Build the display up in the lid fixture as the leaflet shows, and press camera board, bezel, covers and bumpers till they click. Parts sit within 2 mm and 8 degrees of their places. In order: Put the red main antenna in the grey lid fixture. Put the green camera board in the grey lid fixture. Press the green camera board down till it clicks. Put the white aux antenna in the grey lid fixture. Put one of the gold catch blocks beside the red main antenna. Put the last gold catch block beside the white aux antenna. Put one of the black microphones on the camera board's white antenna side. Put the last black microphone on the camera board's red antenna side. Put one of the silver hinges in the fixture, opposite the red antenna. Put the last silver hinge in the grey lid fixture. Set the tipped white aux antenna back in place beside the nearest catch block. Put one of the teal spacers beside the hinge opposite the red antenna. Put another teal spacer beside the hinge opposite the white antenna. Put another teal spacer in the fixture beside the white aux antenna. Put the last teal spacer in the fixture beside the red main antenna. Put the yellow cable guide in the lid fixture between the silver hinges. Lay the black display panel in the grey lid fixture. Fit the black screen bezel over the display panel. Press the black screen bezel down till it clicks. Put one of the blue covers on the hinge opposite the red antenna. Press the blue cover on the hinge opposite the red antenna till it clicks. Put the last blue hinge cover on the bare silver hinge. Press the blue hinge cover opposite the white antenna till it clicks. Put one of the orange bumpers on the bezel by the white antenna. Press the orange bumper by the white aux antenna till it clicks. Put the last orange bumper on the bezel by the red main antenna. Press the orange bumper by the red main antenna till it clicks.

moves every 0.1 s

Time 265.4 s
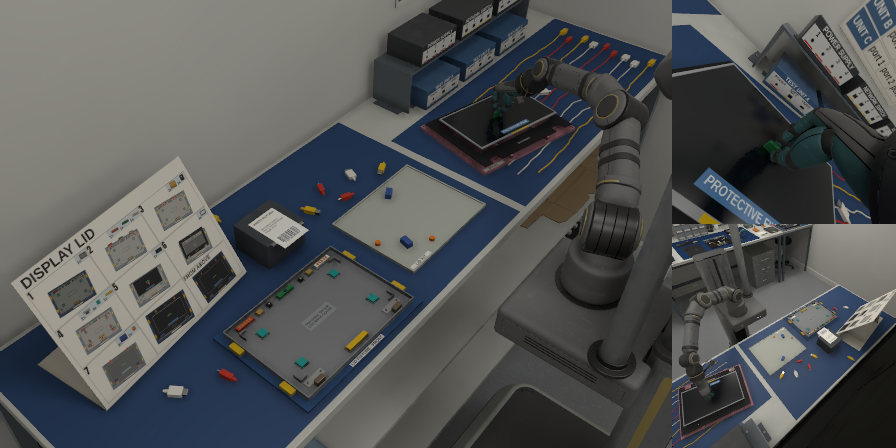C543 R612778661495600507442492581000t513533604i518544606m503545605e650716564

R500498500
hold
hold
R500496500
R500494499
R500491499
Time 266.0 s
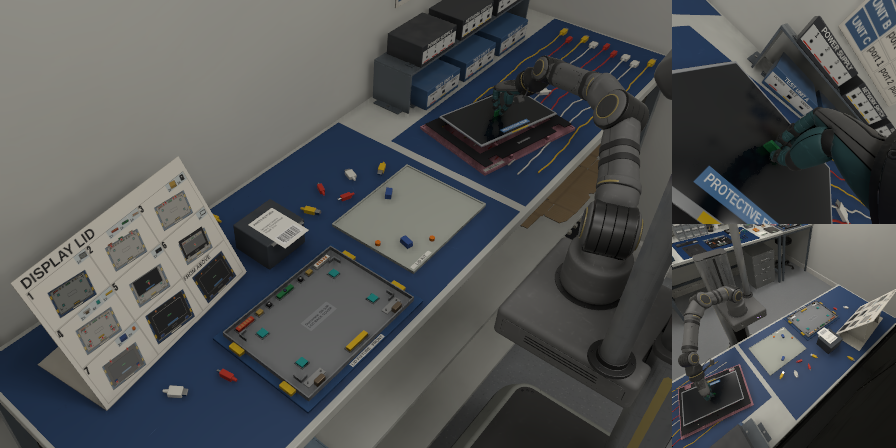C543 R612777661495600507442492581000t513533604i518544606m503545605e650715564

R500489499
R499488499
R497487497
R493484491
R488480483500499500500
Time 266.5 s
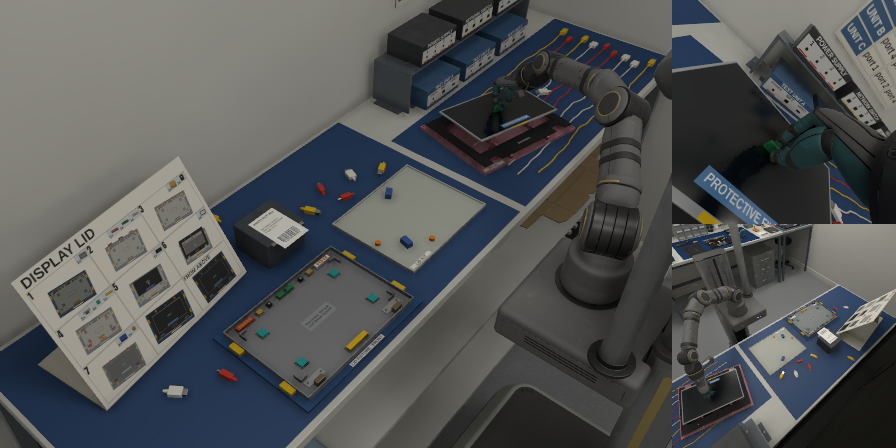C543 R611772659495600507442492581000t513533604i518544606m503545605e650713563

R481476473500498500500
R474474464t501512495m501494497
R469475456500497500500
R466477452
R465483451499497500500
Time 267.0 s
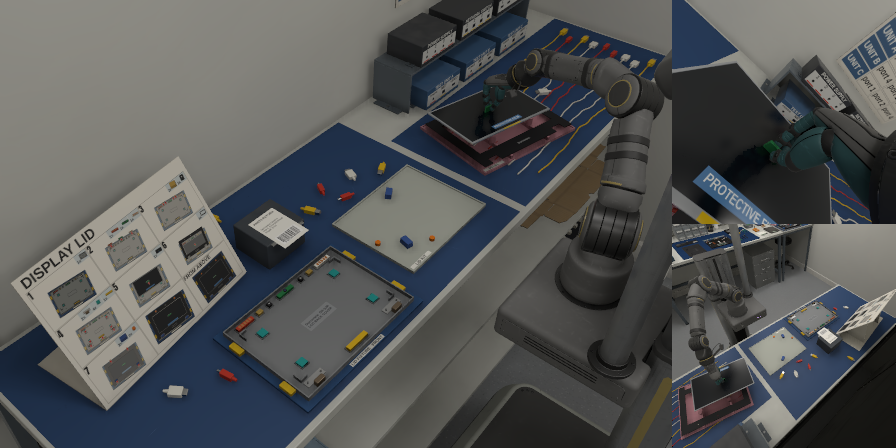C543 R600763643495600507439491579000t513532604i518544605m504544605e649698553

R464488451499497500500
R464494451499497500500
R465497451500497500500
R465499450500497500500
R465499451
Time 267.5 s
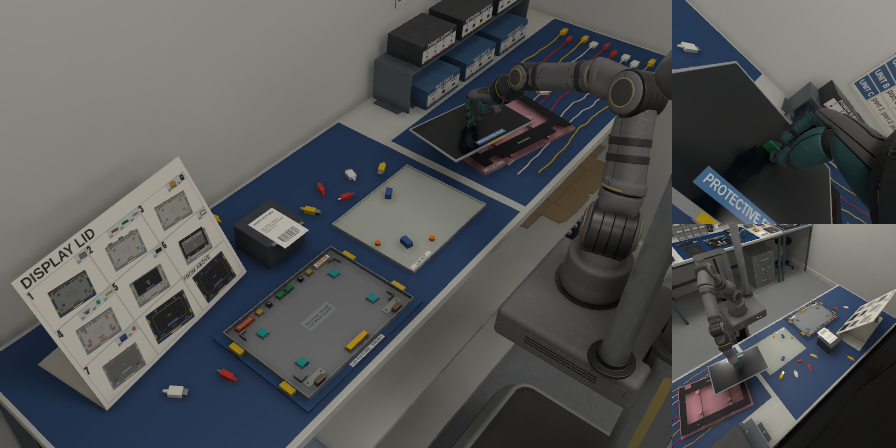C543 R585761623495600507436491576000t513532604i518544605m504544605e643687540

R465499451499497500500
R465499451
R465499451499497500500
R465499451
R465499451500497500500
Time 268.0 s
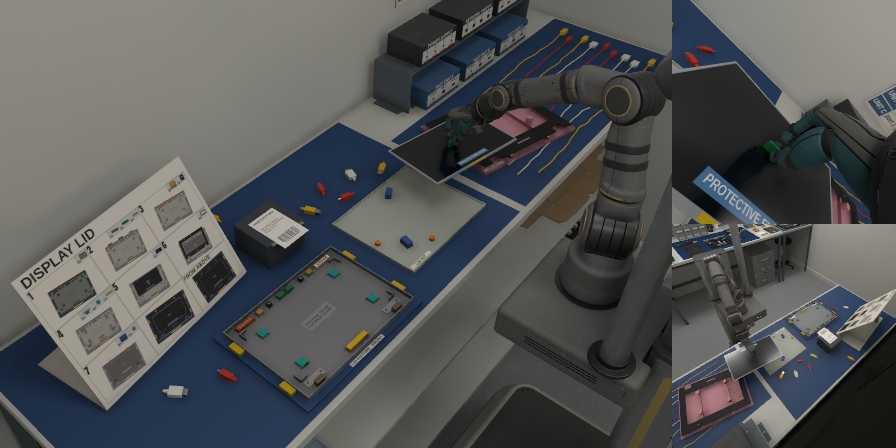C543 R571761602495600506434492574000t513532604i518544605m504544605e636681528

R465499451500497500500
R465499451500497500500
R465499451499497500500
R464499452500497500500
R464499452500497500500
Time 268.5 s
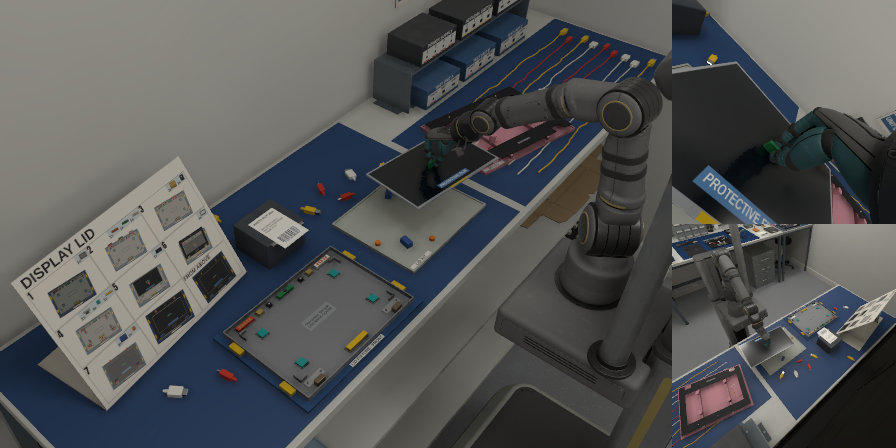C543 R556761581495600506430492571000t513532604i518544605m504544605e630678516

R464499452500497500500
R465499451
R465499451499498500500
R465500451499498500500
R464500452499497501500
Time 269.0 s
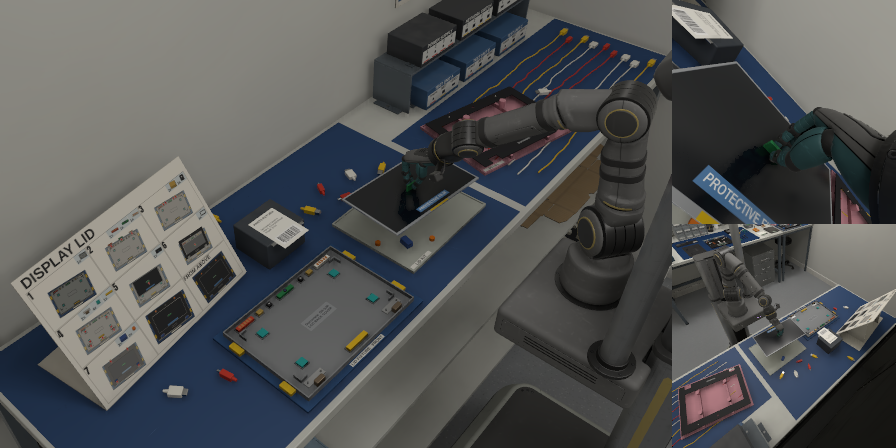C543 R542761561495600506428492569000t513532604i518544605m504544605e628678512

R464500452500497501500
R464499452
R465499451500498500500e484505518
R465498452500498500500e481507520
R465499452499497500500
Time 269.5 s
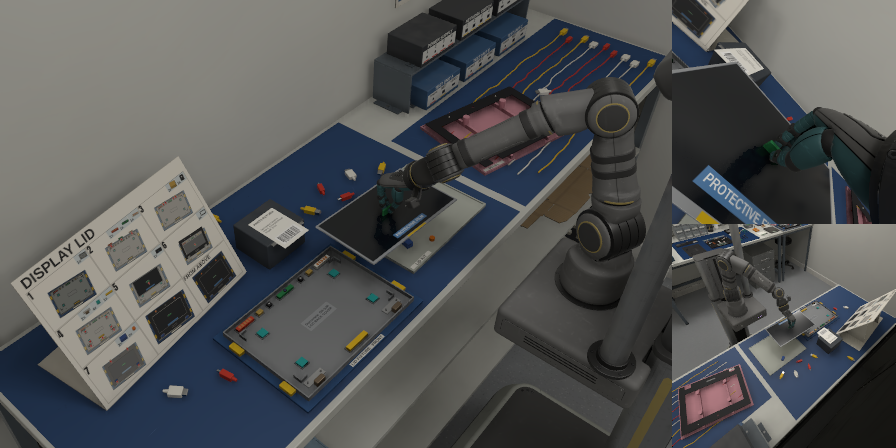C543 R527761540495600506425492566000t513532604i518544605m504544605e622680518

R465499452499497501500
R465499451500497501500
R466499451500497501500
R466499451500497500500
R466502452500497500500
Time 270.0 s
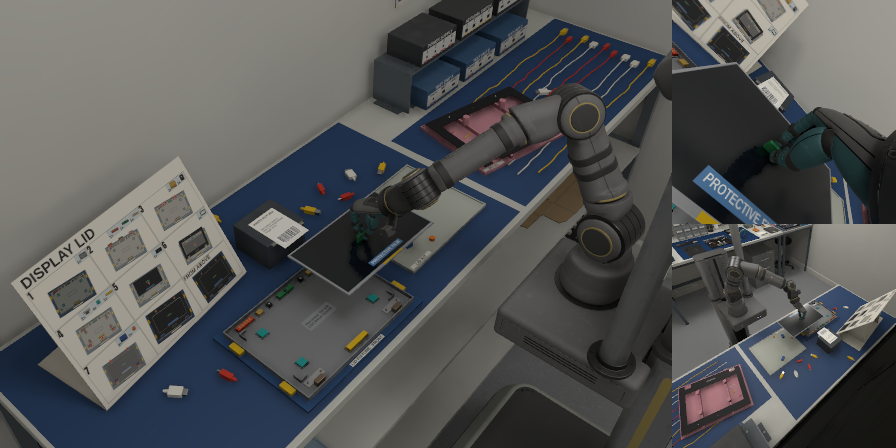C543 R513761519494600505423492563000t513532604i518544605m504544605e609685523

R465505452e458524500
R465511451500497501500
R466515452
R467520453499497501500
R469522456499497500500
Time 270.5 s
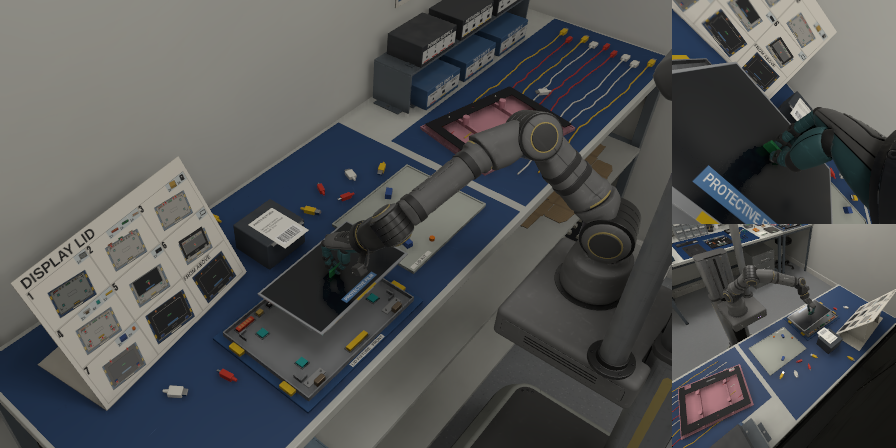C543 R499767499494600505421492560000t513532604i518544605m504544605e592696520

R474524463
R480524472500498500500
R488522483
R494518491500499501500
R498513497
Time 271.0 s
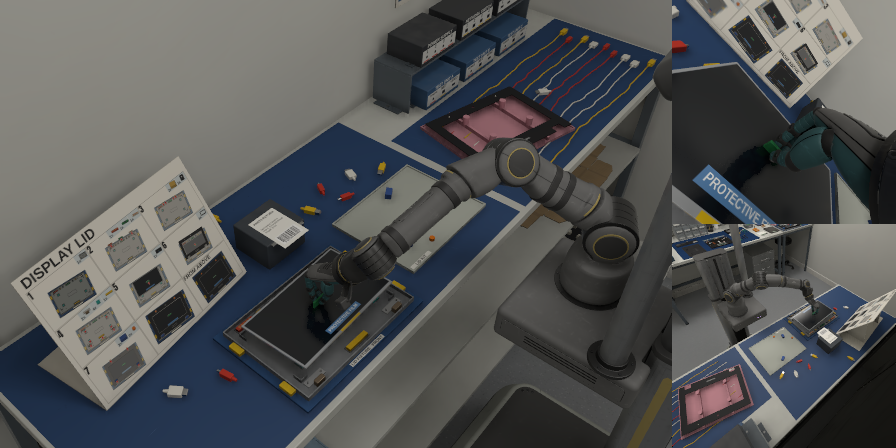C543 R492776489494600505419492559000t513532604i518544605m504544605e581706513

R500508499t501513496m500494496
hold
hold
hold
hold
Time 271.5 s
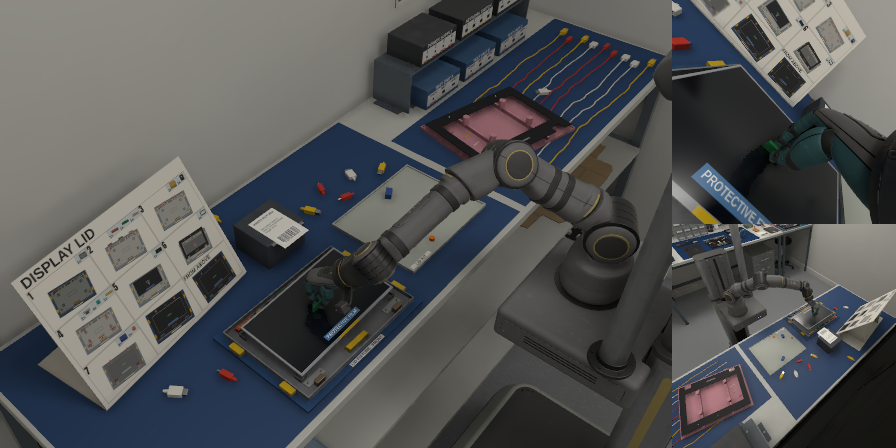C543 R492778489493600505419492558000t513532605i518544605m503543604e581707513

hold
hold
R502498502
hold
hold
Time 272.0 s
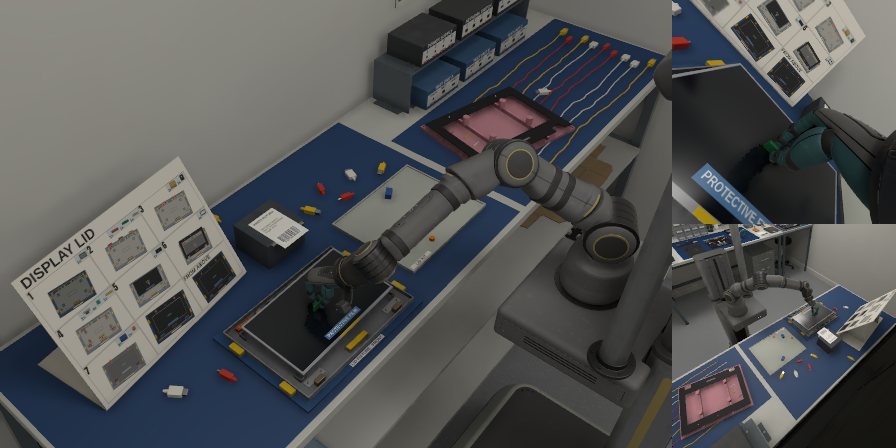C543 R492778489493600505419492558000t513532605i518544605m503543604e581707513

hold
hold
R499502502498501498500
R498506502496502496500
R498509502496503495500
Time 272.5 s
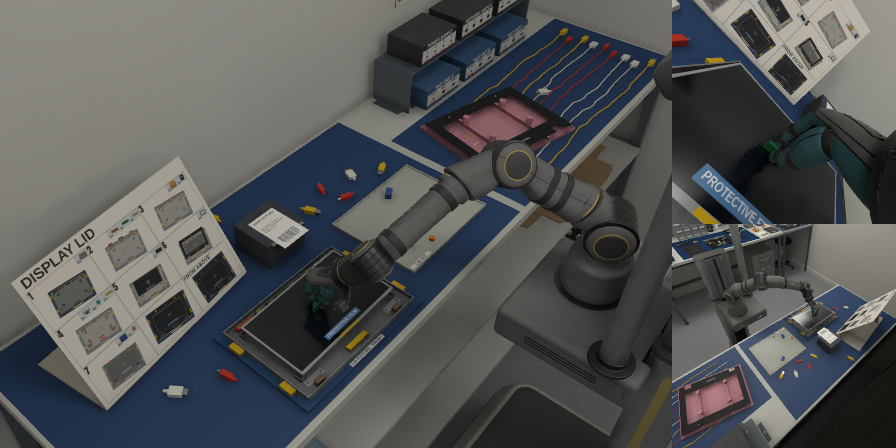C543 R492780489496600502420495560000t513532605i518544605m503543604e580708513

R498508501
R500505501
R500502501
hold
hold
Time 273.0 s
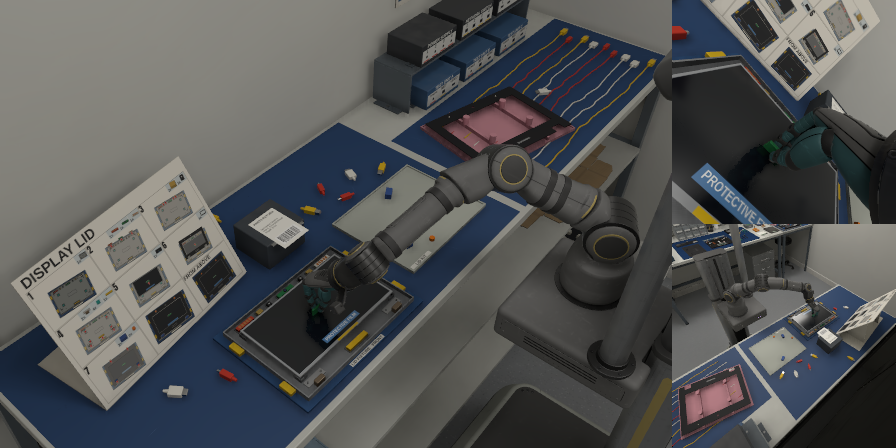C543 R491782489498600501421498561000t513532605i518544605m503543604e579710513

hold
R501500501499500500500m501496498e500503505
R502503501498499500500e499503506
R502505501
R501505501
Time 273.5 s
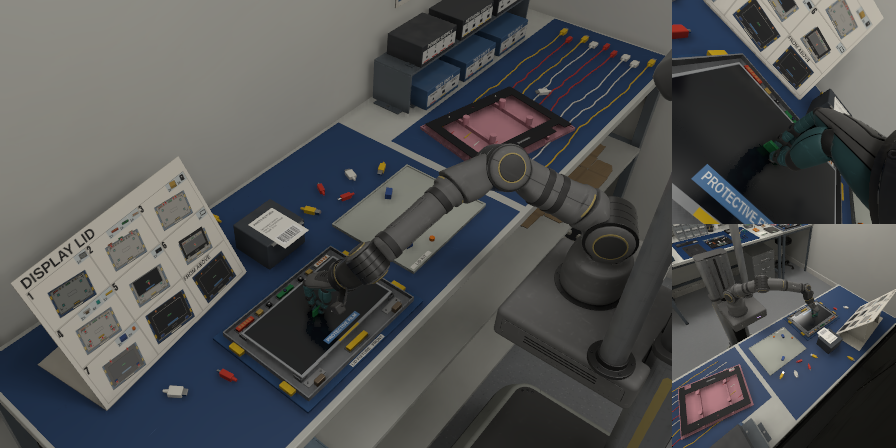C543 R491783489498600500420499560000t513532605i518544605m504544604e579711515

hold
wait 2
R500499501
R501496501
R501494501
R501492501
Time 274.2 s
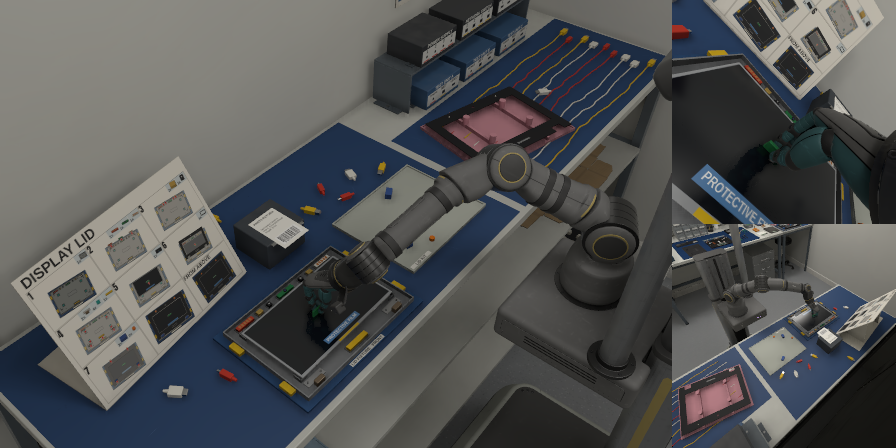C543 R491783489498600500420499560000t513532605i518544605m504544604e579711515

R500492501
hold
hold
hold
hold
